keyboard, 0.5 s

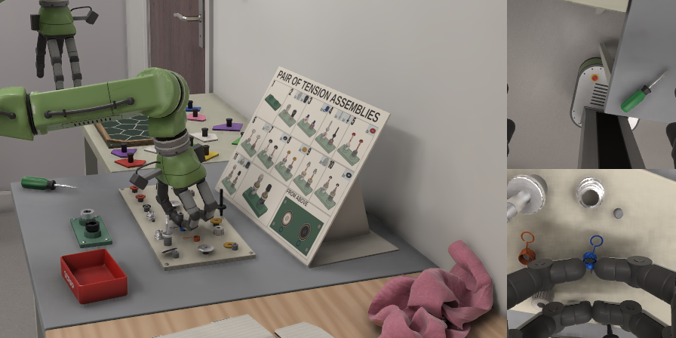R -100 567 1355, 19 97 15, -62 0 78, 5, tips 18 -11 131, 18 10 131, -18 7 130, -18 -7 130. L -401 386 1689, -1 100 0, 48 0 -88, 126, tips 18 74 147, 18 -74 147, -18 -74 147, -18 74 147. Base. Camera 587, 1 32 95, 100 -2 0

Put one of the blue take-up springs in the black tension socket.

R> a25 r23 s2 x5
